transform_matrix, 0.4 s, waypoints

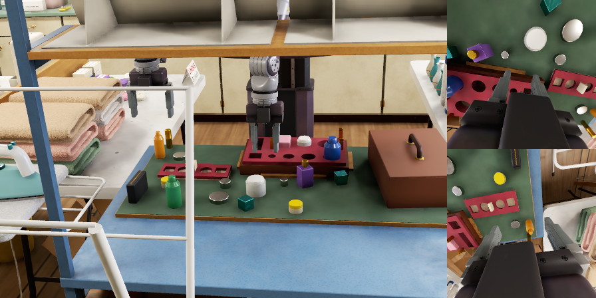R 471 -308 192, 0 0 -100, 0 -100 0, 94. L 516 10 109, 14 0 -99, 1 -100 0, 45. Base. Camera 1955 171 750, -90 -17 -40, -16 98 -6
right matrix: 1.000 0.000 0.000 0.471 0.000 -1.000 0.000 -0.308 0.000 0.000 -1.000 0.192; gripper: 0.094
left matrix: 0.990 0.007 0.138 0.516 0.007 -1.000 0.000 0.010 0.138 0.001 -0.990 0.109; gripper: 0.045
base: 0.000 0.000 0.000

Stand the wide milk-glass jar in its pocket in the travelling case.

right matrix: 1.000 0.000 -0.001 0.471 0.000 -1.000 0.000 -0.308 -0.001 0.000 -1.000 0.192
left matrix: 0.985 -0.003 0.171 0.600 -0.002 -1.000 -0.001 -0.009 0.171 0.001 -0.985 0.090
